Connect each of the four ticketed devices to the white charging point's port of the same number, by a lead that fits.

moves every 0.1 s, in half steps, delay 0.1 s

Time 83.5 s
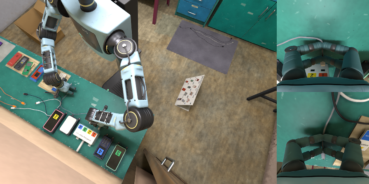C571 R378738337500600500403500526000t519495609i519506609m481509607r481492607e362674412 L444736281500600497588498453000t519504610i519493610m481494607r481506607e504634272

R501478502i500490493m500494496r500505496
Rt500507495r500506495
Ri500490492m500494495
hold
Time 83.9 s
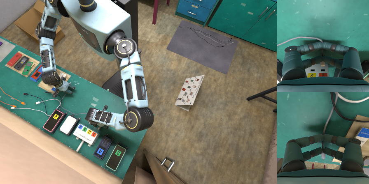C571 R378734337500600500403500526000t519495609i519506609m481508607r481492607e362674412 L444736281500600497588498453000t519504610i519493610m481494607r481506607e504634272

hold
R500492502t500506496i500491494m500496497r500504497
R500486502t500505497i500493495m500497498r500503498
R500486502i500493496m500498499r500502499
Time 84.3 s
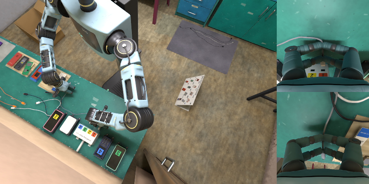C571 R378734337500600500403500526000t519495609i519506609m481508607r481492607e361674412 L444736281500600497588498453000t519504610i519493610m481494607r481506607e504634272

Rt500504497i500494496
R501496502m500499499r500501499
Rt500503498i500495497
Rm500499499r500501499
